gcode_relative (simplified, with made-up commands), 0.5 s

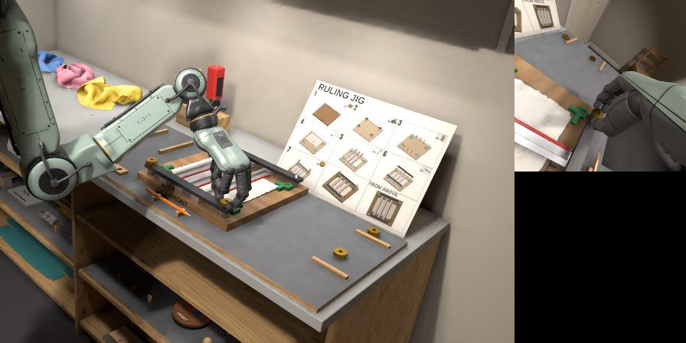R 456 -246 840, 0 1 -100, 0 -100 -1, 21, tips 19 36 148, 30 76 150, 8 77 150, -13 51 67. Base. Camera -349 -937 1406, 72 55 -42, 65 -75 12

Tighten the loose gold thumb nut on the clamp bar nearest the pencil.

G91 G1 X-0.8 Y0.0 Z3.0 A0.3 B0.1 C31.7 S26.1
M100 (thumb) -1.2 -7.9 1.3
M100 (index) 0.4 5.7 0.9
M100 (middle) -0.1 6.7 1.3
